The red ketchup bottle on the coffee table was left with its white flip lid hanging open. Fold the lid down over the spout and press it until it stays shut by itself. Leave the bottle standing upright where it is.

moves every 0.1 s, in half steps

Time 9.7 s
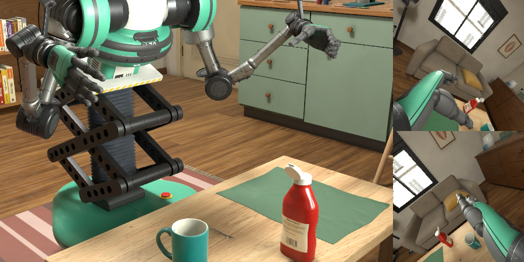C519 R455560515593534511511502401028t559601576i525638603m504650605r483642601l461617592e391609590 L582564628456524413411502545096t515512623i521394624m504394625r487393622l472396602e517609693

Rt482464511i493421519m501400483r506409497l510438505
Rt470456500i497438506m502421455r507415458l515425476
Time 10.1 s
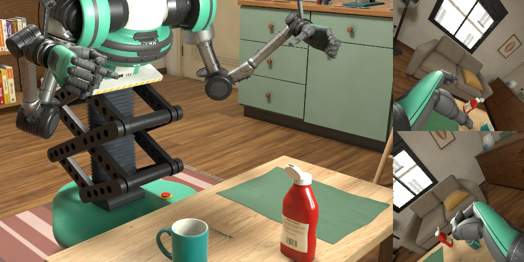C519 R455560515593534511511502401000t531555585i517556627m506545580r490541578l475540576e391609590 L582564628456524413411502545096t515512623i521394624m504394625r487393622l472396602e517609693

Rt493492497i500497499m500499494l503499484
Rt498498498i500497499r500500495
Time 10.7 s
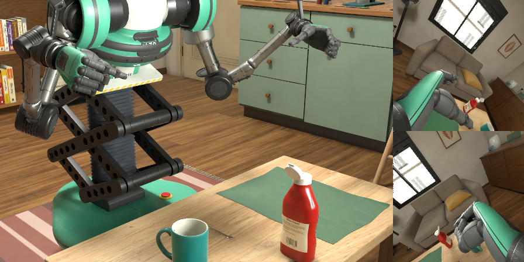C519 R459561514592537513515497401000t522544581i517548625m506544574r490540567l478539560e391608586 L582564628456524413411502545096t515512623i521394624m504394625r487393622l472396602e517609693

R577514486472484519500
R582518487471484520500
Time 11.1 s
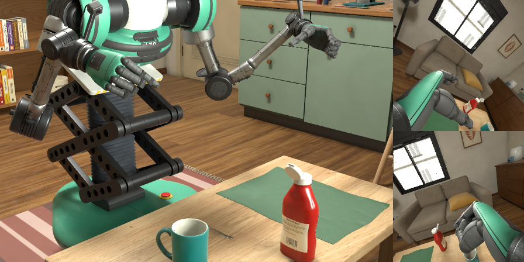C519 R478565510582555514530479407000t521544580i517548625m506544574r490540567l478539560e392605575 L582564628456524413411502545096t515512623i521394624m504394625r487393622l472396602e517609693

R584526486473488521500
R584526486471488522500
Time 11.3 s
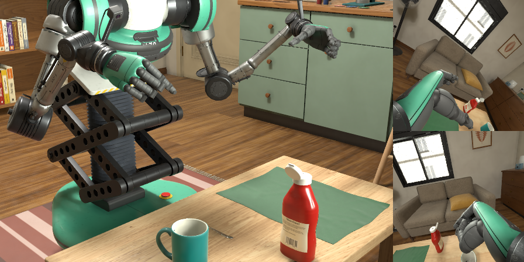C519 R485567509578561513535475410000t521544580i517548625m506544574r490540567l478539560e393603568 L582564628456524413411502545096t515512623i521394624m504394625r487393622l472396602e517609693

R584528486471486522500
R584530488471488522500
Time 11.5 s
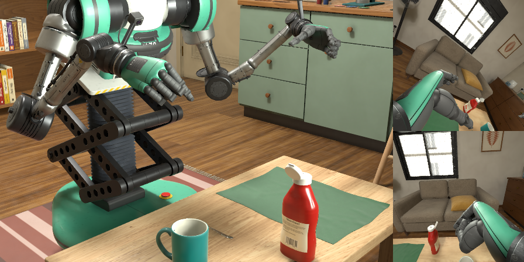C519 R496571507571570510543468416000t521544580i517548625m506544574r490540567l478539560e396600562 L582564628456524413411502545096t515512623i521394624m504394625r487393622l472396602e517609693

R586532487471488520500
R588532487471488520500
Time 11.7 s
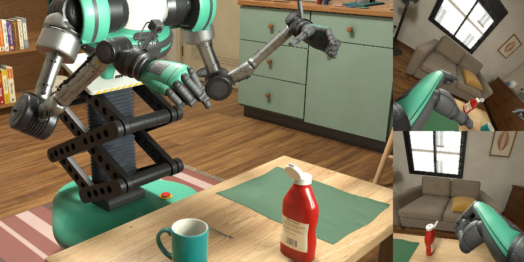C519 R503573506566575506548464420000t521544580i517548625m506544574r490540567l478539560e400598557 L582564628456524413411502545096t515512623i521394624m504394625r487393622l472396602e517609693

R588534487471490522500
R588534487469490522500
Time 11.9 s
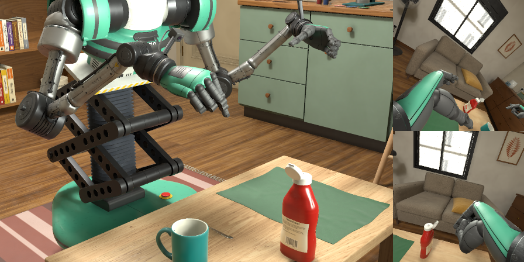C519 R514578503558582499556460428000t521544580i517548625m506544574r490540567l478539560e407596553 L582564628456524413411502545096t515512623i521394624m504394625r487393622l472396602e517609693

R589536489469490522500
R589538489471490522500
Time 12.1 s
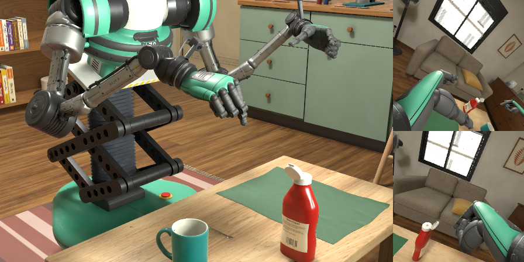C519 R521581502552585494561458433000t521544580i517548625m506544574r490540567l478539560e414594550 L582564628456524413411502545096t515512623i521394624m504394625r487393622l472396602e517609693

R583536491472490519500
R573532492472492519500
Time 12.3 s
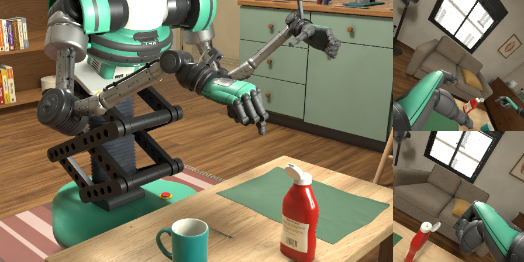C519 R530585500545588488567457440000t521544580i517548625m506544574r490540567l478539560e422592548 L582564628456524413411502545096t515512623i521394624m504394625r487393622l472396602e517609693

R557526495478494515500
R541518497484496509500
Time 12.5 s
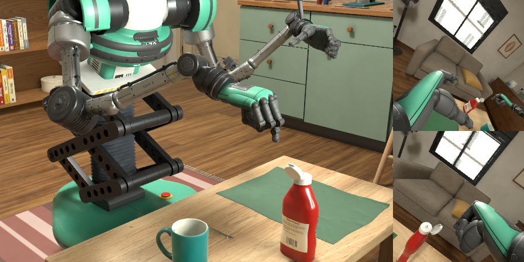C519 R537588499539590481572457446000t521544580i517548625m506544574r490540567l478539560e427590547 L582564628456524413411502545096t515512623i521394624m504394625r487393622l472396602e517609693

R523512499491498505500
R510506499494498502500
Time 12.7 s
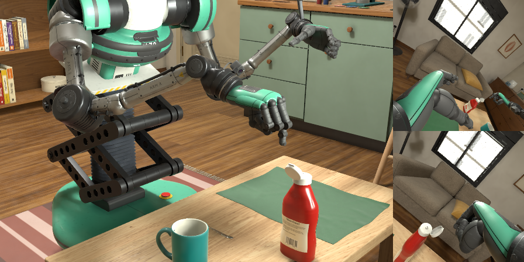C519 R541590498536590477574457449000t521544580i517548625m506544574r490540567l478539560e430590547 L582564628456524413411502545096t515512623i521394624m504394625r487393622l472396602e517609693

hold
hold
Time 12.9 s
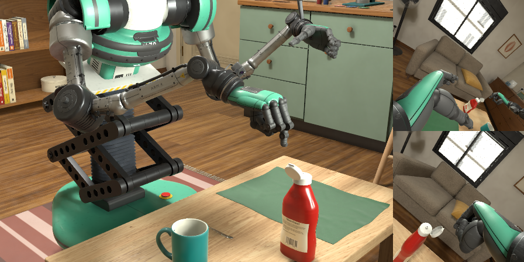C519 R541590498536590476575457450000t521544580i517548625m506544574r490540567l478539560e430590547 L582564628456524413411502545096t515512623i521394624m504394625r487393622l472396602e517609693

R502504499
R505518490
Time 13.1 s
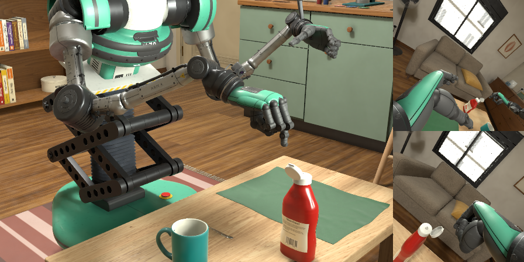C519 R541590498536590476575456450000t521544580i517548625m506544574r490540567l478539560e430590547 L582564628456524413411502545096t515512623i521394624m504394625r487393622l472396602e517609693

R507536481
R505548484
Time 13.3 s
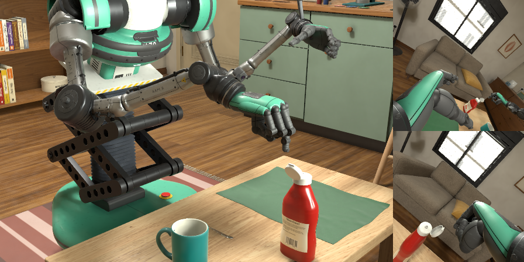C519 R542593496536590476575456450000t521544580i517548625m506544574r490540567l478539560e431590548 L582564628456524413411502545096t515512623i521394624m504394625r487393622l472396602e517609693

R502552493
R503548501
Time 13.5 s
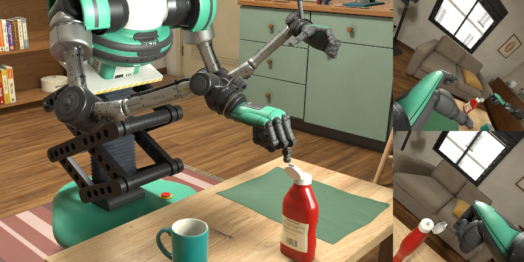C519 R543599495536590476575457450000t521544580i517548625m506544574r490540567l478539560e430591549 L582564628456524413411502545096t515512623i521394624m504394625r487393622l472396602e517609693

R506538506
R513522515
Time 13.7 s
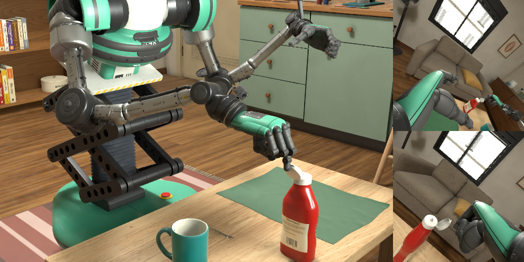C519 R543603495536590476575456450000t521544580i517548625m506544574r490540567l478539560e431592550 L582564628456524413411502545096t515512623i521394624m504394625r487393622l472396602e517609693

R520510523
R523500526
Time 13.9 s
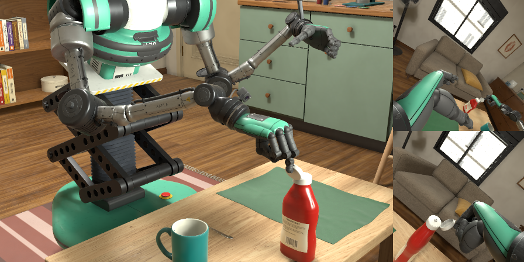C519 R545604497536590476575456450000t521544580i517548625m506544574r490540567l478539560e432593551 L582564628456524413411502545096t515512623i521394624m504394625r487393622l472396602e517609693

R523496526i500498500
R522494524
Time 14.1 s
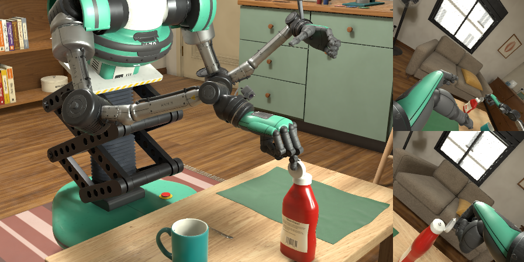C519 R548604500536590476575457450000t521544580i517548625m506544574r490540567l478539560e434594552 L582564628456524413411502545096t515512623i521394624m504394625r487393622l472396602e517609693

R520496523i500499500
R520500523i500501500
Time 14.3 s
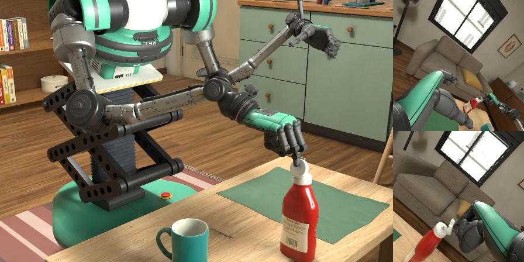C519 R550604503536590476575457450000t521544580i517546624m506544574r490540567l478539560e436594553 L582564628456524413411502545096t515512623i521394624m504394625r487393622l472396602e517609693

R519506521
R516512518
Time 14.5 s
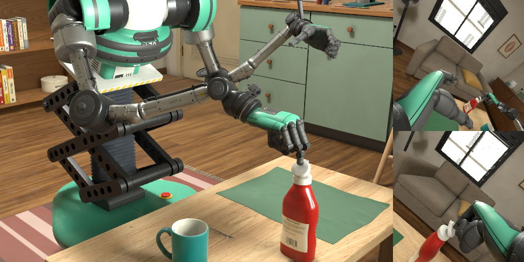C519 R552604505536590476575457450000t521544580i517547624m506544574r490540567l478539560e438594555 L582564628456524413411502545096t515512623i521394624m504394625r487393622l472396602e517609693

R511516513
R507518508
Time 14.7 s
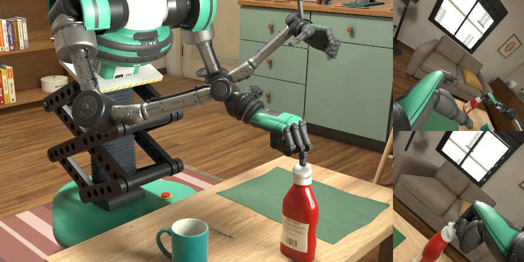C519 R553605506536590476575457450000t521544580i517547624m506544574r490540567l478539560e439595556 L582564628456524413411502545096t515512623i521394624m504394625r487393622l472396602e517609693

R503518503
R500516500
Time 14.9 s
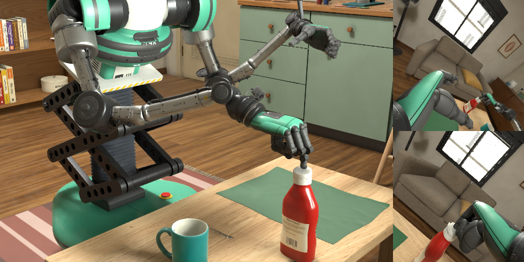C519 R554607507536590476575457450000t521544580i517548624m506544574r490540567l478539560e439595556 L582564628456524413411502545096t515512623i521394624m504394625r487393622l472396602e517609693

R500512500
Ri499503501
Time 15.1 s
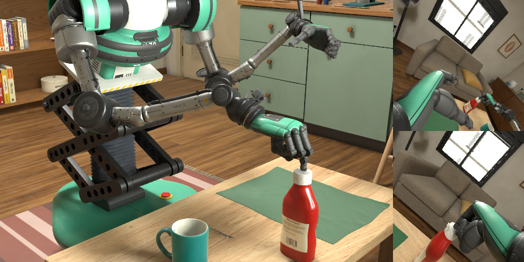C519 R554608507536590475575456450000t521544580i517548624m506544574r490540567l478539560e439595556 L582564628456524413411502545096t515512623i521394624m504394625r487393622l472396602e517609693

hold
hold
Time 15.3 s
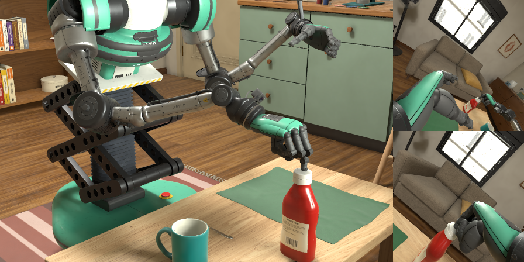C519 R554608507536590476575456450000t521544580i517549625m506544574r490540567l478539560e439595556 L582564628456524413411502545096t515512623i521394624m504394625r487393622l472396602e517609693

R500488500
R498470501
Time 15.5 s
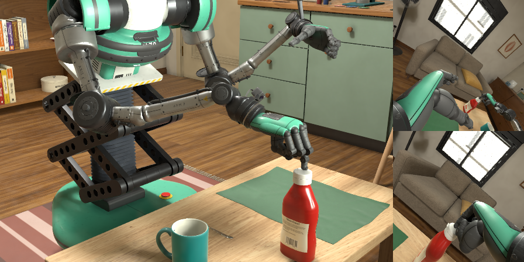C519 R554606507536590476575457450000t521544580i517550625m506544574r490540567l478539560e439595556 L582565628456524413411502545096t515512623i521394624m504394625r487393622l472396602e517609693

R490446503i501496499
R480436510i501496499
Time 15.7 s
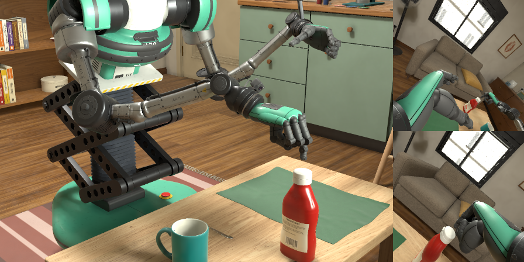C519 R553602507536590476575457450000t521544580i517550625m506544574r490540567l478539560e439594555 L582564628456524413411502545096t515512623i521394624m504394625r487393622l472396602e517609693

R465434523i500498500
R450440533
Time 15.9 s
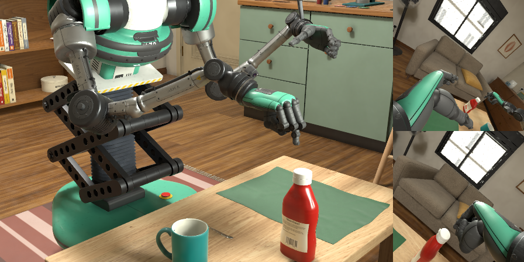C519 R548593511536590475575456450000t521544580i517547624m506544574r490540567l478539560e437594554 L582564628456524413411502545096t515512623i521394624m504394625r487393622l472396602e517609693

R439448538e460502487
R439458540e459502490
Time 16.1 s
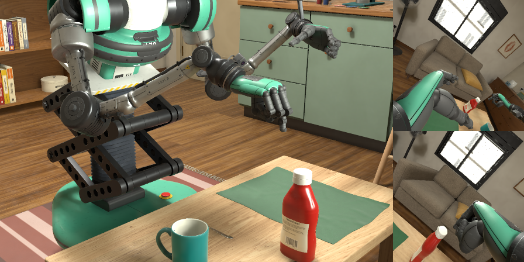C519 R542587515536590475575456450000t521544580i517547624m506544574r490540567l478539560e432595553 L582564628456524413411502545096t515512623i521394624m504394625r487393622l472396602e517609693

R450470535
R464482524
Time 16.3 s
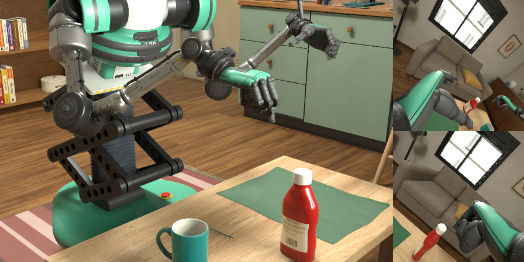C519 R538585518536590475575456450000t521544580i517547624m506544574r490540567l478539560e428596553 L582564628456524413411502545096t515512623i521394624m504394625r487393622l472396602e517609693

R481494512
hold
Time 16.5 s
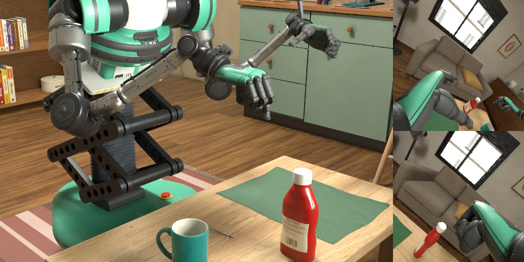C519 R536584519536590475575456450000t521544580i517547624m506544574r490540567l478539560e426596553 L582564628456524413411502545096t515512623i521394624m504394625r487393622l472396602e517609693

hold
R500502500
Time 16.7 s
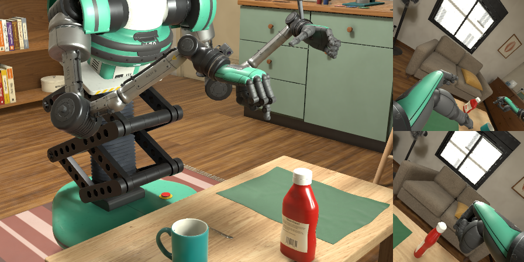C519 R536584519536590475575456450000t521544580i517547624m506544574r490540567l478539560e426596553 L582564628456524413411502545096t515512623i521394624m504394625r487393622l472396602e517609693

hold
hold
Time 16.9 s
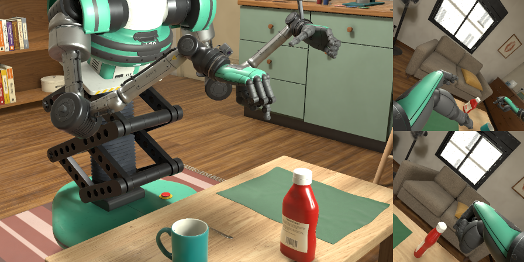C519 R535584519536590475575456450000t521544580i517547624m506544574r490540567l478539560e427596553 L582564628456524413411502545096t515512623i521394624m504394625r487393622l472396602e517609693

hold
hold
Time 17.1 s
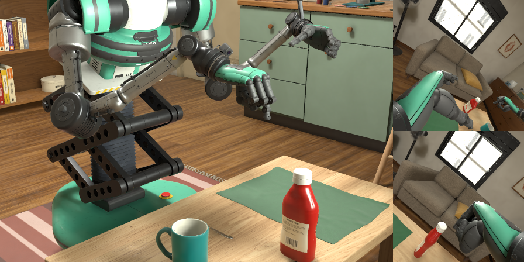C519 R535584519536590475575457450000t521544580i517547624m506544574r490540567l478539560e427596553 L582564628456524413411502545096t515512623i521394624m504394625r487393622l472396602e517609693

hold
hold
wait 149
done
